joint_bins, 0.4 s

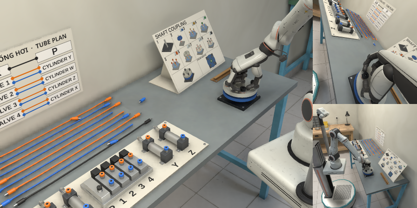R joints 27 8 127 34 61 -133, 482 -58 78, 0 0 -100, 56 83 1, 13, tips 16 41 154, 35 88 156, 9 63 99, -14 59 89, -30 58 80. Torso joints 516. Base. Camera -447 868 880, 73 -39 -56, -50 -87 -4

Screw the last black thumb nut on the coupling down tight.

128 128 128 128 128 128 0 132 136 126 125 119 125 128 128 128 128 128 128 128 128 128 128 128 128 128
